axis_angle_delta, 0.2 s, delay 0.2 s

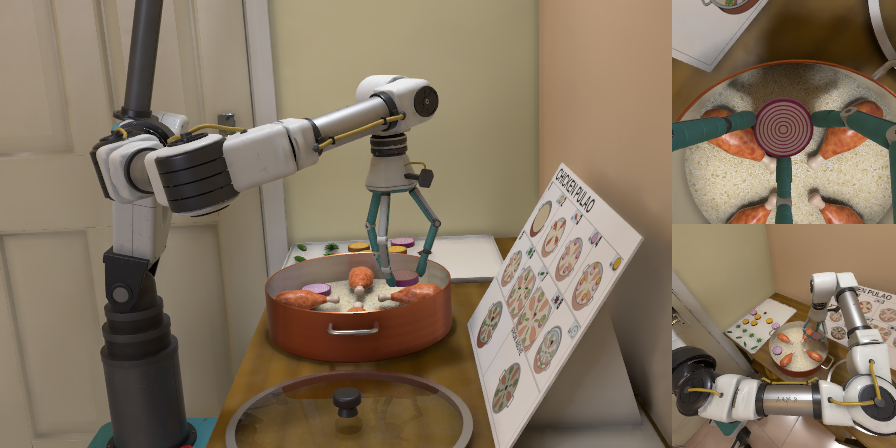R 563 -293 115, 2 -2 -100, -98 -21 -2, 51, tips 0 -36 199, 30 17 199, -21 12 199. Base. Camera 563 -1601 549, -7 96 -25, 100 6 -7

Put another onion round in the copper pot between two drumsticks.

position: 0.6 -2.2 -0.9; rotation: -0.40 -0.08 -0.91 1.4; gripper: 3.6; thumb: 0.0 0.5 -0.1; index: -0.7 -0.4 -0.2; middle: 0.7 -0.4 -0.2
base: 0.0 0.0 0.0
